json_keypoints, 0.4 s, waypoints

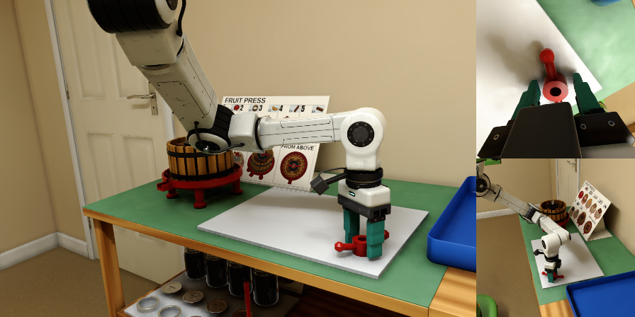R 625 -231 28, 0 0 -100, -52 -86 0, 56. Base. Camera -77 -497 391, 76 61 -24, 61 -79 -7
{"arm": {"points": [624.7, -231.3, 148.4, 644.2, -198.9, 28.4, 605.2, -263.7, 28.4]}, "base": [0.0, 0.0, 0.000]}

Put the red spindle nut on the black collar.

{"arm": {"points": [625.1, -231.1, 148.7, 634.2, -215.8, 28.7, 615.9, -246.5, 28.7]}}
